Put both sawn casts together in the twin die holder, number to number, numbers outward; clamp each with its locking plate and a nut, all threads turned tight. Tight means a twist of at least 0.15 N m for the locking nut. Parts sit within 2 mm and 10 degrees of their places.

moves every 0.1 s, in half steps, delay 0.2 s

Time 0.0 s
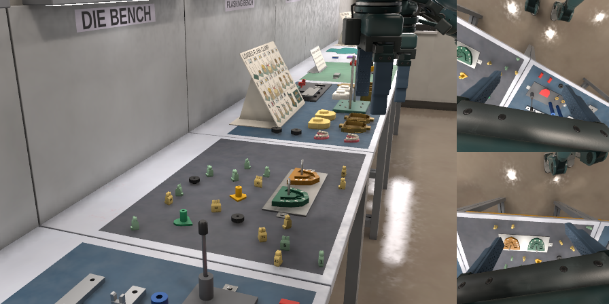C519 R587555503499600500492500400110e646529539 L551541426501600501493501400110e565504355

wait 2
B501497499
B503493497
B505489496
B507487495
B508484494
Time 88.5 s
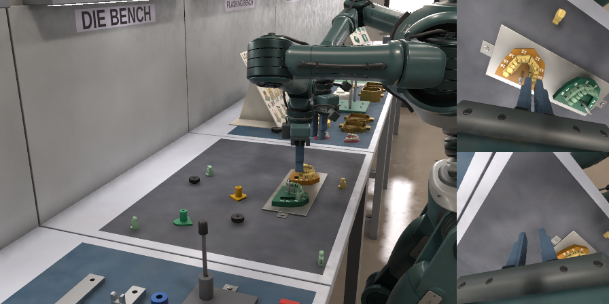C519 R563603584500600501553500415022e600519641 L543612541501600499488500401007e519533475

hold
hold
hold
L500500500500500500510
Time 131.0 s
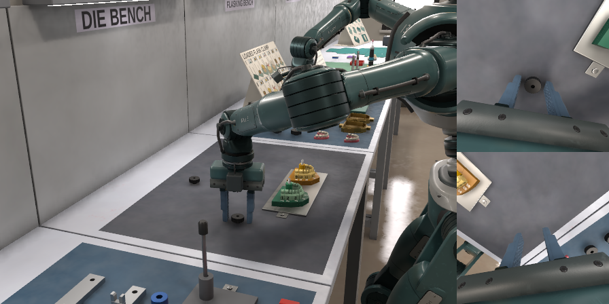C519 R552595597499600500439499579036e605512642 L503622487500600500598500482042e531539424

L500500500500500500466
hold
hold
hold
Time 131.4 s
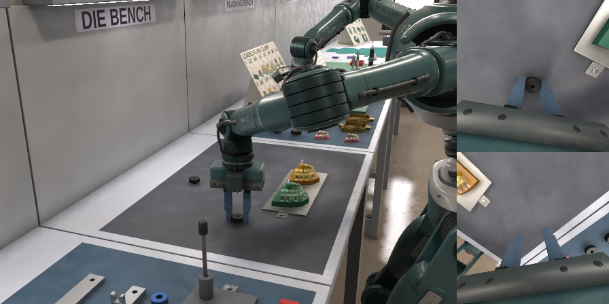C519 R552595597499600500439499579036e605512642 L503622487500600500598500482026e531539424

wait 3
L513484511500504500500
L530466524500510500500
L556438548500516500500e489472515
L580420566500522500500e483466526
L595424577498526499500
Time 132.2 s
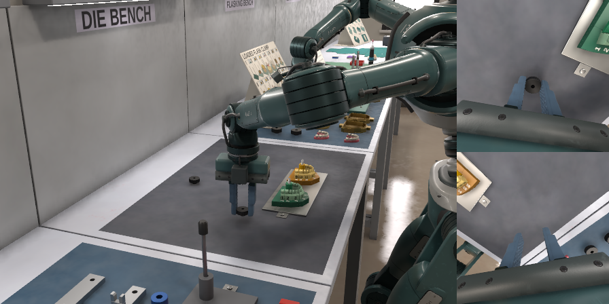C519 R552595597499600500439499579036e605512642 L507617491500600500597500478026e531538424

L598444580500526500500
L587474570501524498500
L568496556501518498500
L541508534501512498500
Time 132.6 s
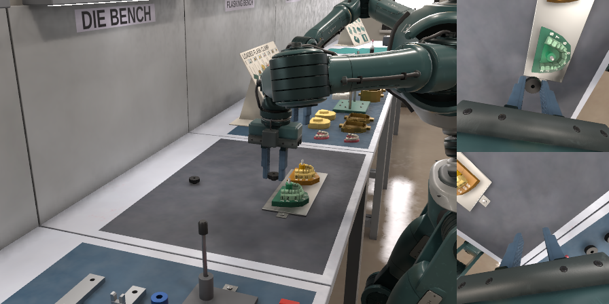C519 R552595597499600500439499579036e605512642 L524604505499600500593501462026e526532433

L520510517
hold
L502502501500500500500
hold
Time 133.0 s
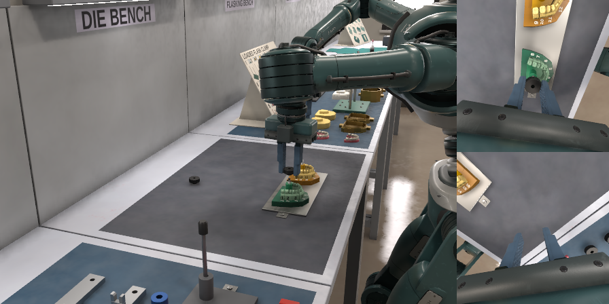C519 R552595597499600500439499579036e605512642 L534604514500600500589500454026e522534442

hold
L498504499
L498506499
L498510499
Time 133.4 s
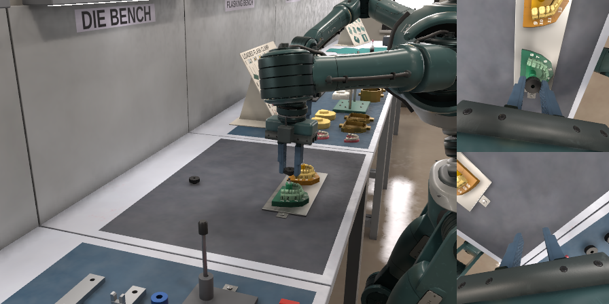C519 R552595597499600500439499579036e605512642 L534604514500600500589500454026e522534442

L500512500e499498504
L501514498
L500512500
L500510500
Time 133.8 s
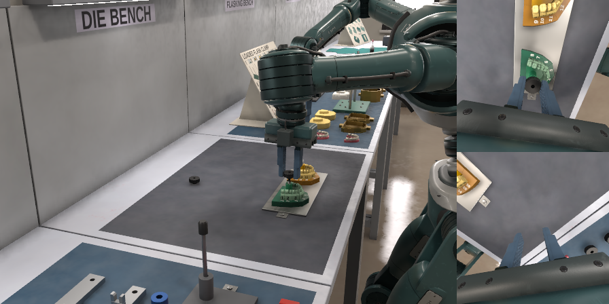C519 R552595597499600500439499579036e605512642 L533606514500600500589500454026e522534442

L500508500
hold
hold
L500500500500546500500
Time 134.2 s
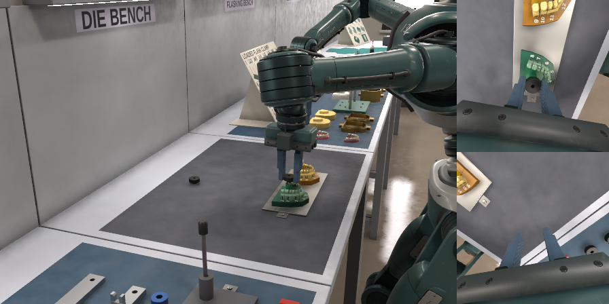C519 R552595597499600500439499579036e605512642 L533608514500600500589500454026e522535442

L500500500500592500500
L500500500500612500500e498490506
L500500500500614500500
L500500500500614500500
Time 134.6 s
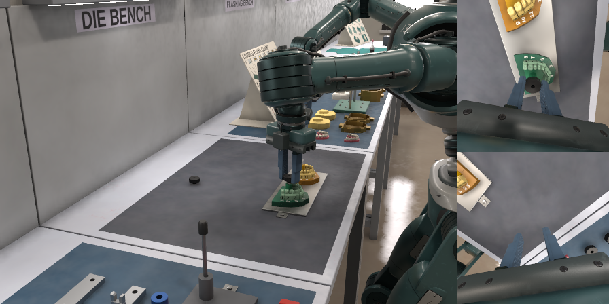C519 R552595597499600500439499579036e605512642 L533608514500600500562500422026e522535443

L500500500500614500500e499490502
L500502500500614500500
L500502500500614500500e499488504
L500502500500614500500
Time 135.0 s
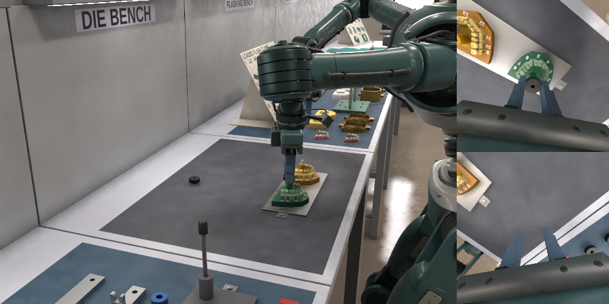C519 R552595597499600500439499579036e605512642 L533608514500600500485500401026e522533443

L500502500500614500500
L500502500500616500500e499494502
L500502500500614500500
L500502500500614500500e499490502
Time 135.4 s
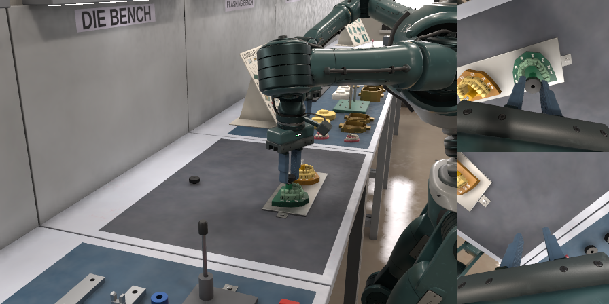C519 R552595597499600500439499579036e605512642 L533608514500600500423500436026e522531444

L500502500500616500500
L501502498500616500500
L501502498501614498500e500488500
L501502498501614498500
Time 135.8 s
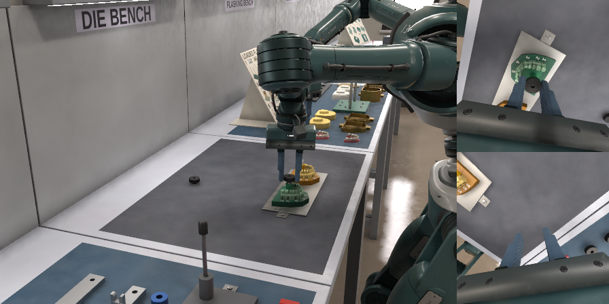C519 R552595597499600500439499579036e605512642 L533608514500600500403500523026e522529444

L501502498500614500500
L501502498500614500500
L501502498500614500500e500492506
L501502498500614500500
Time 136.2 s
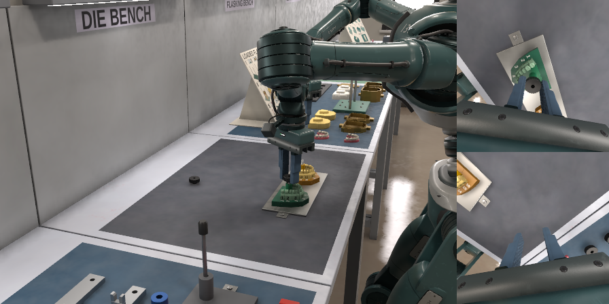C519 R552595597499600500439499579036e605512642 L533608514500600500451500587026e522527445

L501502498500614500500
L501502498500614500500e499490502
L501502498500616500500
L501502498500616500500
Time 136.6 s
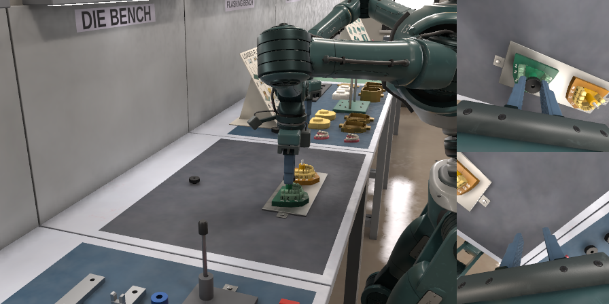C519 R552595597499600500439499579036e605512642 L533608514500600500530500595026e522526446

L501502498500614500500
L501502498500614500500e500492500
L499502497500608500500
L499502497500570500500
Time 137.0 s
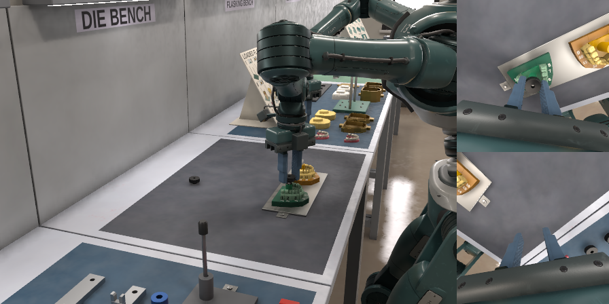C519 R552595597499600500439499579036e605512642 L533609514500600500586500551026e522525446

hold
hold
hold
L500500500500500500500
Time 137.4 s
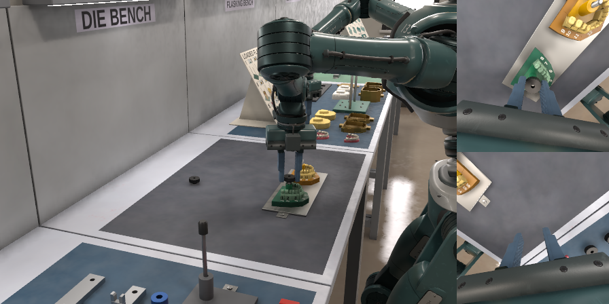C519 R552595597499600500439499579036e605512642 L533609514500600500600500502026e522524446

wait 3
L501502498500454500510
L499502497500408500509
L501502498500386500500e500504500
L500500500500386500500
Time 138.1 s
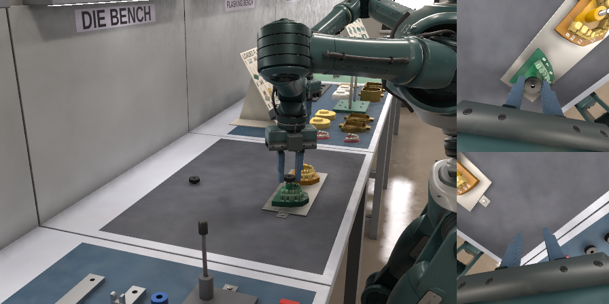C519 R552595597499600500439499579036e605512642 L534609514500600500597500523033e522524446

L499498502501386498500
L499500502501386498500
L500500500500386500500e501504498
L500500500500386500500
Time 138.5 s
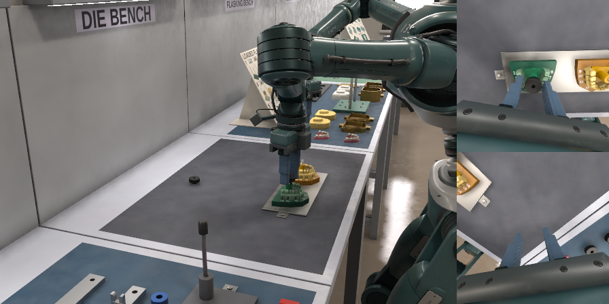C519 R552595597499600500439499579036e605512642 L533609514500600500549499587035e522526445

L500500500500384500500
L500500500500384500500e500506500
L500500500498386499500
L500500500498386499500
